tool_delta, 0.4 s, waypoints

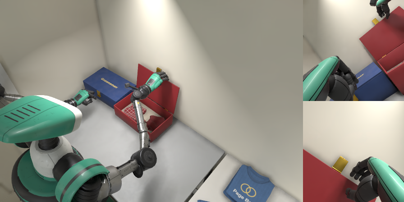R 47 909 1025, 53 62 58, 42 -79 45, 30, tips 15 24 124, 21 69 125, 4 69 125, -12 70 121, -28 72 110. L -364 1048 1018, 48 70 53, -49 72 -50, 0, tips 21 -44 80, 18 -47 124, 6 -43 74, -10 -40 66, -22 -39 60. Base. Camera 1205, -1 73 69, 100 1 0

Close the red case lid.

R500500508500500500499t500500500i500500500m500500500r500501500l500499500 L500500500t500500500i500500500m500500500r500500500l500500500 B500500500
